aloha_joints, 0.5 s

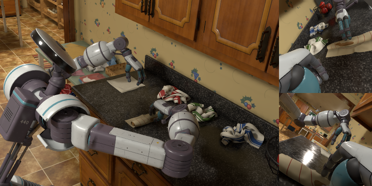R joints -62 120 84 106 150 -38 -74, 682 -100 955, 6 51 -86, 10 85 52, 21, tips 21 37 153, 30 79 155, 6 80 154. L joints 96 45 -41 99 88 -86 -20, 751 192 1037, 0 0 -100, -42 91 0, 45, tips 21 -26 153, 30 -91 155, 6 -91 154. Torso joints 370. Base. Camera -399 -1274 1957, 56 68 -47, 79 -61 6
[1.670, 0.793, -0.720, 1.734, 1.544, -1.507, -0.345, 0.38, 0.021, -0.026, 0.153, 0.030, -0.091, 0.155, 0.006, -0.091, 0.154, -1.081, 2.093, 1.470, 1.858, 2.619, -0.657, -1.299, 0.18, 0.021, 0.037, 0.153, 0.030, 0.079, 0.155, 0.006, 0.080, 0.154, 0.370, 0.000, 0.000, 0.000]

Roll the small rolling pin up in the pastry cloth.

[1.668, 0.793, -0.721, 1.733, 1.543, -1.506, -0.346, 0.38, 0.021, -0.025, 0.153, 0.030, -0.091, 0.155, 0.006, -0.091, 0.154, -1.157, 2.076, 1.506, 1.842, 2.782, -0.657, -1.481, 0.18, 0.021, 0.037, 0.153, 0.030, 0.078, 0.155, 0.006, 0.079, 0.154, 0.371, 0.000, 0.000, 0.000]
